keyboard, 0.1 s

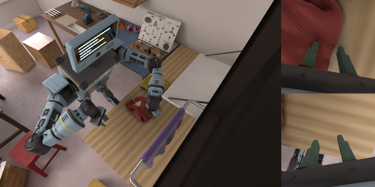R -270 931 443, 22 98 4, -30 11 -95, 40. L 45 1050 548, -5 100 4, 59 6 -81, 40. Base. Camera 1854, -3 81 58, 100 4 0

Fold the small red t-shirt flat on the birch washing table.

L> f2
